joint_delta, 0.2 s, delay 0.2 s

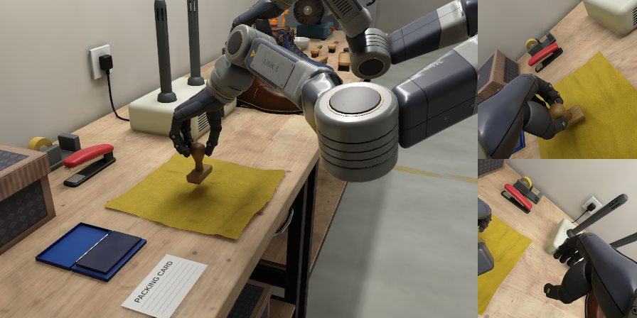R joints -4 69 -35 78 16 -106 38, 586 -5 234, 0 0 -100, 100 0 0, 48, tips 15 16 124, 21 78 125, 4 78 126, -12 79 122, -28 81 109. L joints 39 75 -81 82 48 -69 44, 620 183 99, 0 0 -100, -100 0 0, 23, tips 15 -29 124, 21 -66 126, 4 -69 125, -12 -61 122, -28 -63 110. Torso joints 632. Camera 238 908 466, 34 -83 -43, -93 -38 0

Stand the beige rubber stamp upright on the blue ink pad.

R500501500500500499500501t500500500i500500500m500500500r500500500l500500500 L566512508464558539400485t501484495i499511497m500505498r500499500l500500500
